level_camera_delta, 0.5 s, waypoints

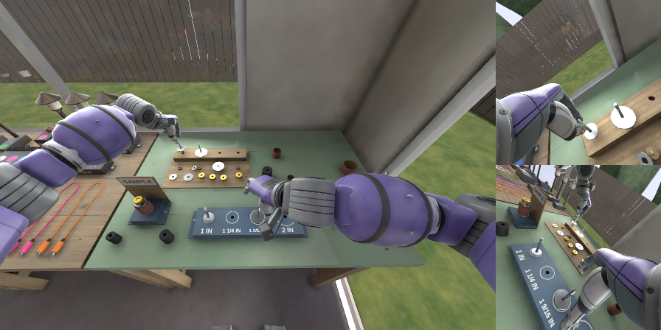R 31 425 227, -3 100 5, -50 -6 86, 96, tips 15 -12 123, 24 105 125, 6 105 125, -10 40 66. L -282 421 520, 0 100 5, 0 5 -100, 0, tips 15 -37 124, 16 -56 125, 7 -44 65, -10 -42 58. Base. Head 0 48. Camera 529, 0 74 67, 100 0 0

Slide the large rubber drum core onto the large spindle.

R507491531499493499462t500523501i500478501m500479500r500500500 L550481437499526500500t500494498i501505499m500500500r500500500 B500500500
